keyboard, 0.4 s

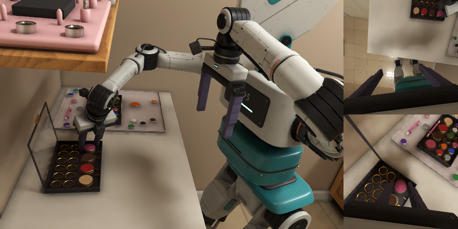R -227 654 890, -23 92 31, 80 0 60, 47. L 158 390 699, 0 100 0, -40 0 92, 128. Base. Camera 683, 6 49 87, 99 -11 0

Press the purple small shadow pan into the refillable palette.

R> a16 r30 w19 e1
